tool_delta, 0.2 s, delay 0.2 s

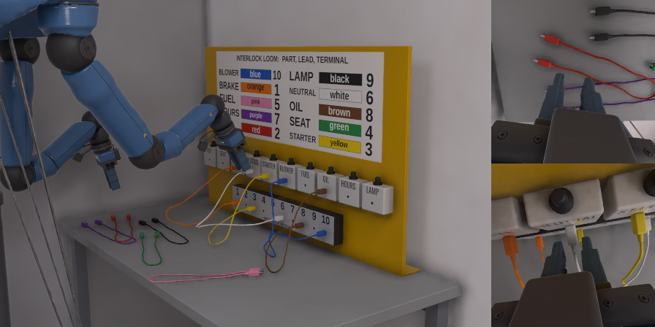R -15 388 2056, 40 88 27, 56 0 -83, 24. L -443 461 2130, 23 97 10, 41 0 -91, 24. Base. Camera 596, 0 18 98, 100 2 0

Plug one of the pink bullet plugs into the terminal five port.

R444551451497504506500 L500500499 B500500500
